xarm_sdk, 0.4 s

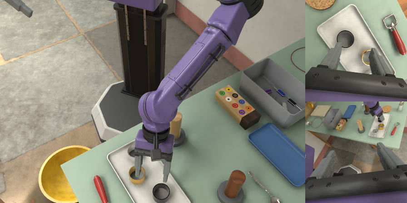R 419 -38 394, 0 82 -58, 99 -9 -12, 94. L 627 368 82, 38 8 -92, 20 -98 0, 65. Camera 969 518 857, -58 -25 -78, -39 92 0
right.set_servo_cartesian([419.2, -37.8, 394.1, -167.8, -54.0, 74.8])
right.set_gripper_position(850)
left.set_servo_cartesian([626.8, 368.5, 81.8, -179.9, -22.9, 11.4])
left.set_gripper_position(587)

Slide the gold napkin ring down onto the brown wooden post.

right.set_servo_cartesian([419.4, -38.1, 394.1, -167.8, -54.0, 74.8])
left.set_servo_cartesian([606.2, 316.0, 76.0, -180.0, -22.4, 7.4])
left.set_gripper_position(599)
